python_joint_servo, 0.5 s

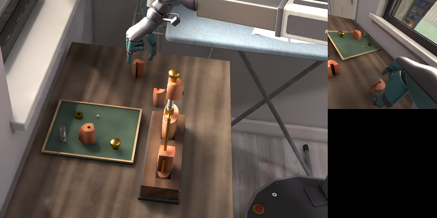R joints 44 81 229 36 -64 -53, 665 -428 83, -1 18 -98, 100 3 -1, 33, tips 15 12 122, 15 83 123, 6 36 87, -9 31 78, -18 32 70. Torso joints 710. Base. Camera 1021 770 1053, -26 -68 -69, -96 28 9
arm.servo_j([0.759, 1.413, 0.229, 0.623, -1.120, -0.918])
arm.gripper.move(0.033)
arm.move_thumb(0.015, 0.012, 0.122)
arm.move_index(0.015, 0.083, 0.123)
arm.move_middle(0.006, 0.036, 0.087)
arm.move_ring(-0.009, 0.031, 0.078)
arm.move_little(-0.018, 0.032, 0.070)
torso.move(0.710)
base.move(0.000, 0.000, 0.000)

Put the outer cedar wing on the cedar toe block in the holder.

arm.servo_j([0.761, 1.373, 0.235, 0.633, -1.079, -0.930])
arm.gripper.move(0.025)
arm.move_thumb(0.015, 0.016, 0.122)
arm.move_index(0.015, 0.077, 0.123)
arm.move_middle(0.006, 0.036, 0.086)
arm.move_little(-0.018, 0.032, 0.071)
